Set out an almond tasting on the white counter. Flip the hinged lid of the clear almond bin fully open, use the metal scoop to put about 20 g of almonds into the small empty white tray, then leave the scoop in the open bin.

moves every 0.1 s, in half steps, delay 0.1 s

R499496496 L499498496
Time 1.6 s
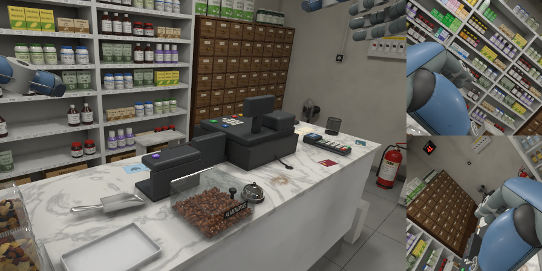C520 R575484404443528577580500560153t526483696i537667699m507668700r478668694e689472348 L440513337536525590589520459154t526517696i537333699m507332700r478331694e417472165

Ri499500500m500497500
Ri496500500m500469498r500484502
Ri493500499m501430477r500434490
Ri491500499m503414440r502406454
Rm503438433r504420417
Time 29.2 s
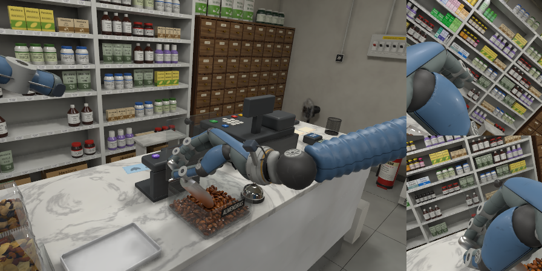C520 R495587417418556512491467594014t526555697i541596700m511593699r481569590e657527377 L440513337536525590589520459154t526517696i537333699m507332700r478331694e418472164

R511530502508500487500
R511530502509500482500
R511530502511500480500
R511528504511500478500
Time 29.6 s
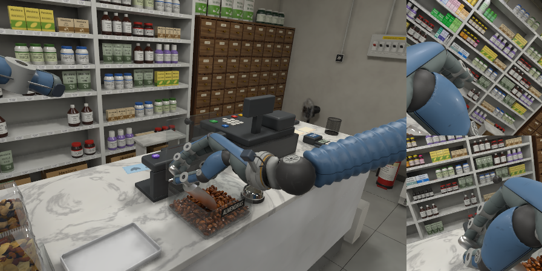C520 R496592417422560514489464593014t527555698i541597700m511593699r481569590e656528377 L440513337536525590589520459154t526517696i537333699m507332700r478331694e418472164

R513526506511500478500
R520522509509500480500
R524518510508500485500
R528516514506500487500
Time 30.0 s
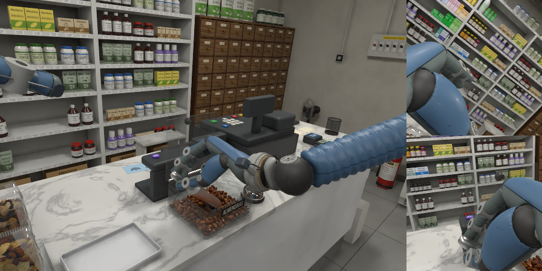C520 R498596419428567518485460590014t527555698i541597700m511593699r481569590e653525378 L440513337536525590589520459154t526517696i537333699m507332700r478331694e418472165

R530510513
R526490512498502500500e517506495
R522468511490502514500e531506493
R515446506484502525500e539512490
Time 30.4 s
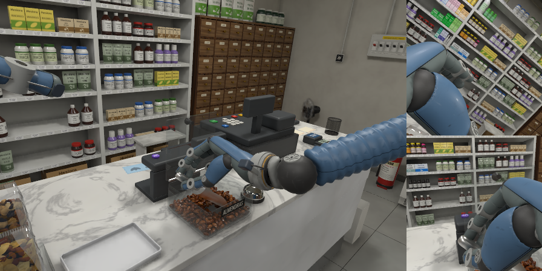C520 R501596420430569519484459590014t527555698i541597700m511593699r481569590e655524377 L440513337536525590589520459154t526517696i537333699m507332700r478331694e418472165

R509432503479500536500e539512490
R499424496478500540500e533518489
R495428493478500540500e523518492
R493448491482500529500
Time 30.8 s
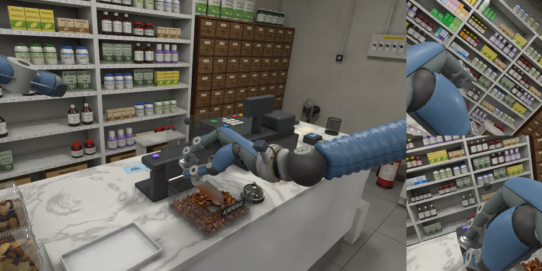C520 R502586421419557512491467594014t527555698i541597700m510593699r481569590e662526375 L440513337536525590589520459154t526517696i537333699m507332700r478331694e418472164

R495470495491500518500
hold
hold
hold
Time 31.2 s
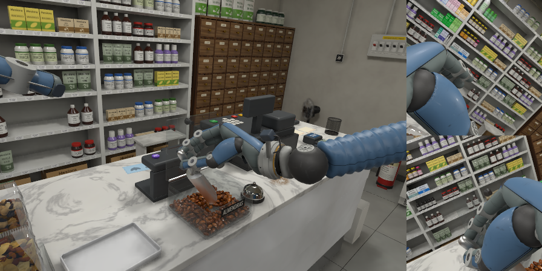C520 R500581420413549509494471596014t527555698i541597700m510593699r481569590e665528375 L440513337536525590589520459154t526517696i537333699m507332700r478331694e418472164

Rt502525492i498483495
hold
hold
hold
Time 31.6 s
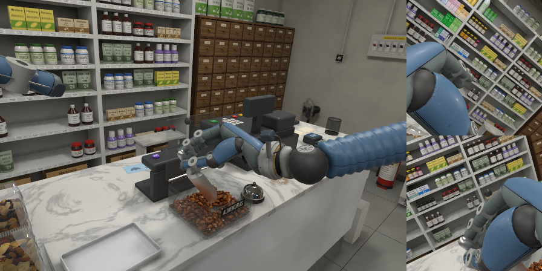C520 R500581420413549509494471596014t526554698i542595700m510593699r481569590e665528374 L440513337536525590589520459154t526517696i537333698m507332700r478331694e418472164

hold
hold
hold
hold
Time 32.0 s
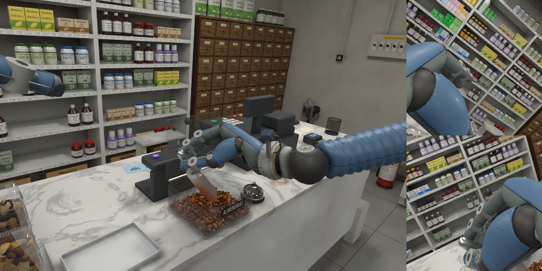C520 R500581420413549510494471596014t526554698i542595700m510593699r481569590e665528374 L440513337536525590589520459154t526517696i537333698m507332700r478331694e418472164

R519486505492502513500
R535478515484504527500
R554474524478506540500
R561478527475504545500
R563482528475506546500
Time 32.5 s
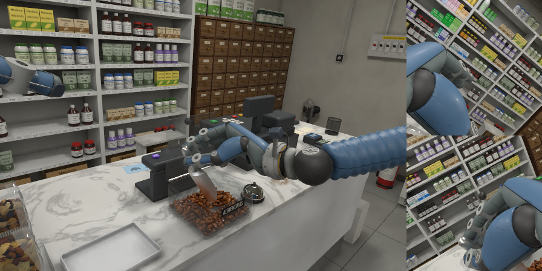C520 R504578422409540508499477597014t526554698i542595700m510593699r481569590e669530373 L440513337536525590589520459154t526517696i537333699m507332700r478331694e418472164

R563488527475504546500
R563494527475506546500
R565502526475506546500
R565510524475506546500
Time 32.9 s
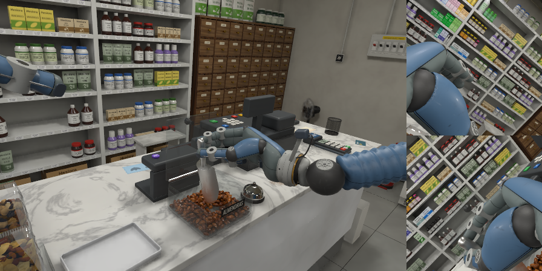C520 R513575426402517507505490599014t526554698i542595700m510593699r481569590e677536369 L440513337536525590589520459154t526517696i537333699m507332700r478331694e418472164

R565518524475506546500t504526492i497485494
R563526527475506546500
R561534525475504546500
R558542523477504546500e489552494
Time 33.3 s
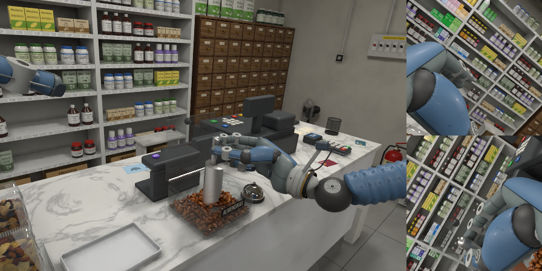C520 R523576430401493509509504599014t526554698i541595700m510593699r481569590e680541366 L440513337536525590589520459154t526517696i537333698m507332700r478331694e418472164

R556544522479504544500
R551540518483504533500
R543530515487504522500
R534522513494502511500
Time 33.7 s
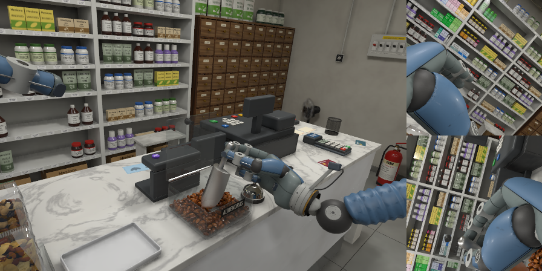C520 R533582435405471513508517598014t525554698i541595700m510593699r481569590e680548365 L440513337536525590589520459154t526517696i537333699m507332700r478331694e418472164

R528516512
R528514512
R528514514
R526512512
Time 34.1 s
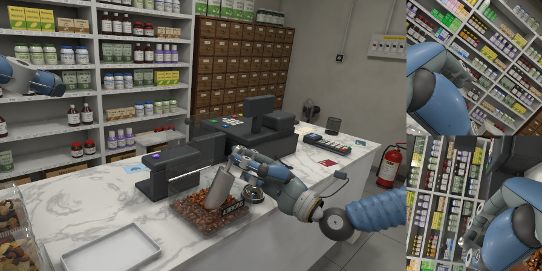C520 R538585437407467514508520598014t526554698i541595700m510593699r481569590e680549364 L440513337536525590589520459154t526517696i537333698m507332700r478331694e418472164

R526508512500500498500
R524502510501500496500
R522498509503500491500
R520492509505500491500
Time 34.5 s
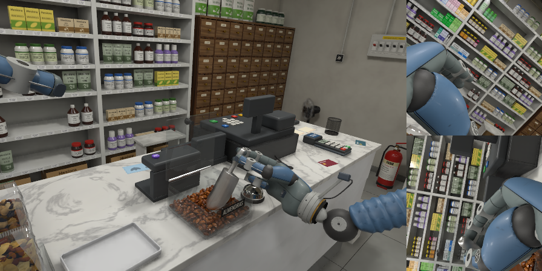C520 R542588439407467514508521598014t526554698i541595700m510593699r481569590e681548363 L440513337536525590589520459154t526517696i537333699m507332700r478331694e418472164

R518488509504500489500
R511484504506500485500t504527491m500489495
R500480500509500480500
R480472489514500472500
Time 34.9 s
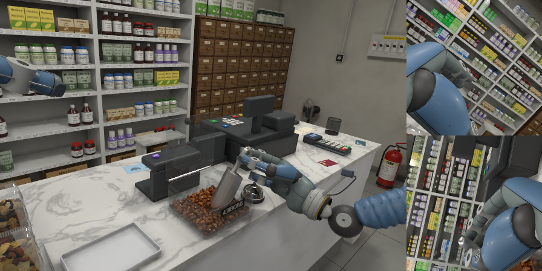C520 R544587441405471514509519598014t526554698i541595700m511593699r481569590e684546363 L440513337536525590589520459154t526517696i537333698m507332700r478331694e418472164

R460464480518500463500
R445462470521500456500
R436462466523500454500
R431466462525498454500
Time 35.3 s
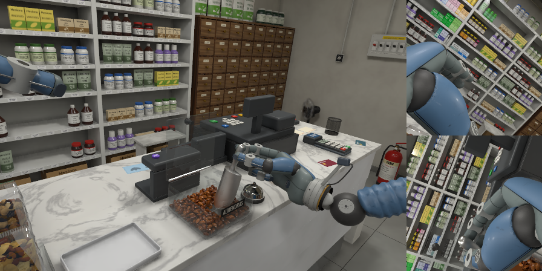C520 R540584439402487513511510599014t526554698i541595700m511593699r481569590e686541362 L440513337536525590589520459154t526517696i537333699m507332700r478331694e418472164

R429470463525498454500e478484516
R427476461525496454500e473486519
R427482459525496452500e465486522
R427488459525494452500
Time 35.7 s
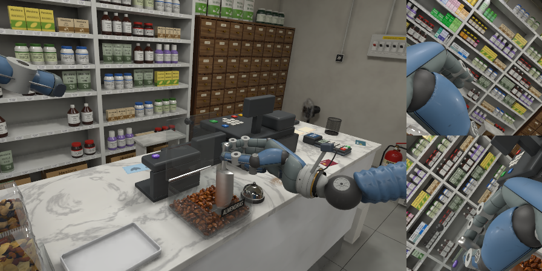C520 R529582434401511512512495599014t526554698i541595700m511593699r481569590e685537364 L440513337536525590589520459154t526517696i537333699m507332700r478331694e418472164

R426492457525494452500
R426494457525494454500
R426492457525494454500
R428486457525494454500
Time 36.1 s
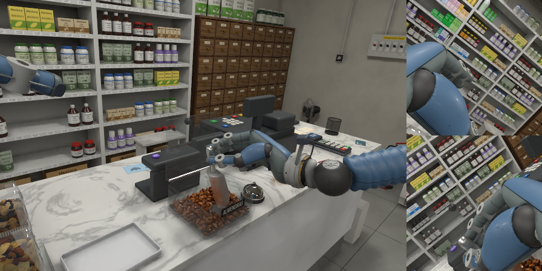C520 R518582429407534513506481598014t526554698i541595700m511593699r481569590e679534368 L440513337535525590589520459154t526517696i537333699m507332700r478331694e418472165

R430482456525494454500
R432478456527494453500
R434478456527492453500
R436482453527492453500e410456530
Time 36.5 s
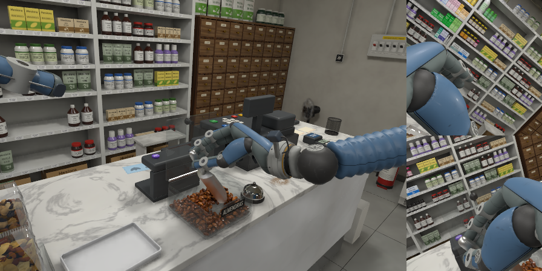C520 R507582423418554516498468595014t526554698i541595700m511593699r481569590e669528373 L440513337535525590589520459154t526517696i537333699m507332700r478331694e418472165

R438486453527492453500e405460529
R440492453527494453500e399460524 Le498504511
R444496454527494455500e396456522
R446502456527492455500
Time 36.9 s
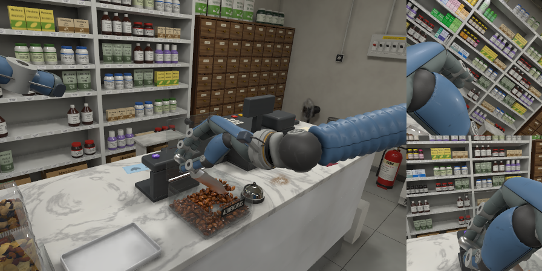C520 R498581417433571522485458589014t526554698i541595700m511593699r481569590e655521378 L440513337535525590589520459154t526517696i537333699m507332700r478331694e418472165

R453504459526492457500
R467504469519494469500
hold
hold
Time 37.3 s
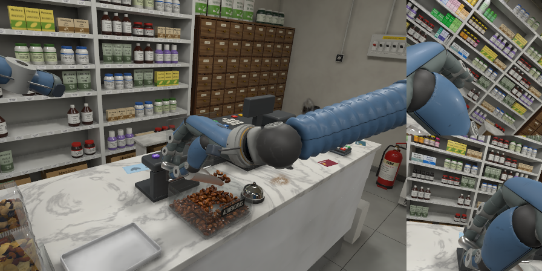C520 R491583411449581530471452583014t527554698i541595700m511593699r481569590e641514380 L440513337536525590589520459154t526517696i537333699m507332700r478331694e417471165

hold
hold
hold
hold
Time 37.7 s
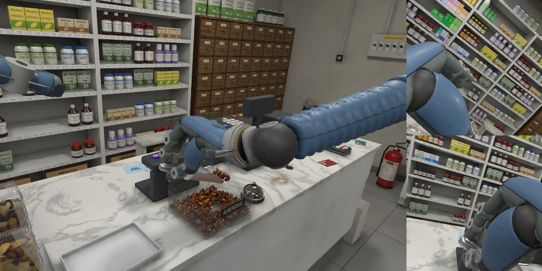C520 R491583411452582531469451582014t527554698i541595700m511593699r481569590e639513380 L440513337536525590589520459154t526517696i537333698m507332700r478331694e417471165

hold
hold
R502496498502500498500
hold
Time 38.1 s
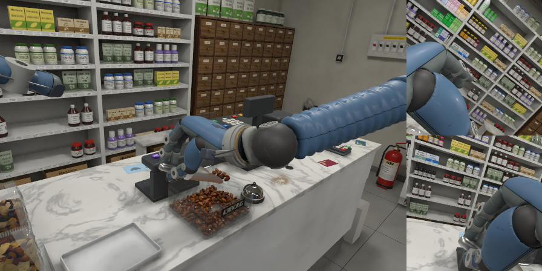C520 R490583411451582531469451582014t527554698i541595700m511593699r481569590e639513380 L440513337536525590589520459154t526517696i537333699m507332700r478331694e417471165

hold
hold
Rm499490496
hold
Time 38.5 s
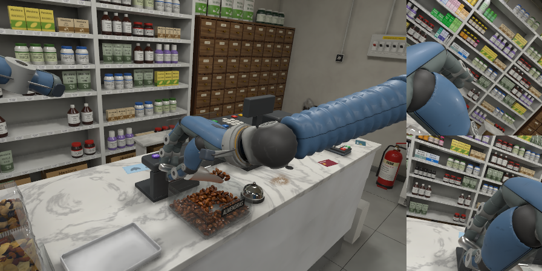C520 R490583411452582531469451581014t527554698i541595700m511593699r481569590e638513380 L440513337536525590589520459154t526517696i537333699m507332700r478331694e417471165

hold
hold
hold
hold
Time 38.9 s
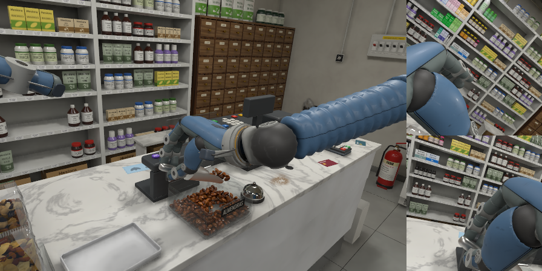C520 R491583411452582531469451581014t526554698i541595700m511593699r481569590e638513380 L440513337536525590589520459154t526517696i537333699m507332700r478331694e417471165

hold
hold
hold
R493506491508500489500
